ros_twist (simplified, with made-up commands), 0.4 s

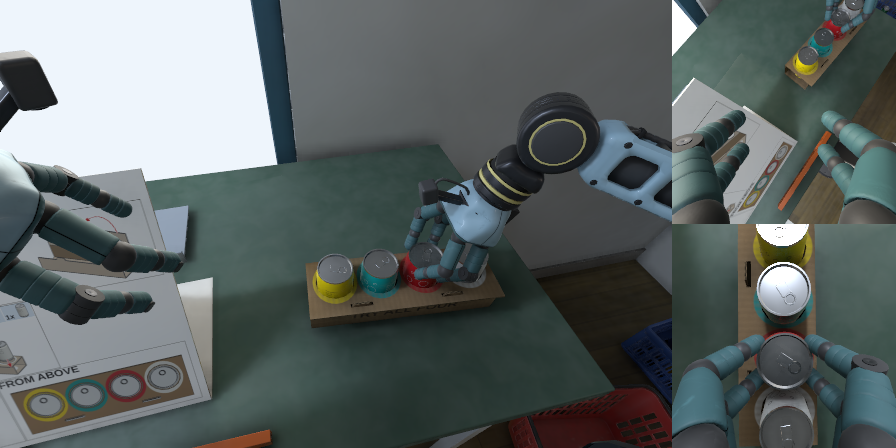R 379 -204 88, 5 39 -92, 100 -8 2, 35, tips 19 -25 130, 19 26 131, -19 26 131, -19 -25 131. L 329 119 259, 29 -41 -87, -82 -58 0, 70, tips 19 42 131, 19 -44 131, -19 -44 131, -19 43 131. Base. Head -12 48. Camera 130 -17 474, 66 -14 -74, -21 -98 0

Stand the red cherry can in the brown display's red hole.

right_twist: {linear: {x: 0.000, y: 0.001, z: -0.005}, angular: {x: 0.00, y: 0.00, z: 0.00}}
right_gripper: {position: 0.029}
right_thumb: {thumb_x: 0.001, thumb_y: -0.055, thumb_z: 0.020}
right_index: {index_x: -0.005, index_y: 0.083, index_z: 0.035}
right_middle: {middle_x: -0.005, middle_y: 0.083, middle_z: 0.035}
right_ring: {ring_x: -0.005, ring_y: -0.077, ring_z: 0.032}
left_twist: {linear: {x: 0.000, y: 0.001, z: 0.000}, angular: {x: 0.00, y: 0.00, z: 0.00}}
left_gripper: {position: 0.070}
left_thumb: {thumb_x: 0.000, thumb_y: 0.000, thumb_z: 0.000}
left_index: {index_x: 0.000, index_y: 0.000, index_z: 0.000}
left_middle: {middle_x: 0.000, middle_y: 0.000, middle_z: 0.000}
left_ring: {ring_x: 0.000, ring_y: 0.000, ring_z: 0.000}
cmd_vel: {linear: {x: 0.000, y: 0.000}, angular: {z: 0.000}}
head: {pan: 0.00, tilt: 0.00}
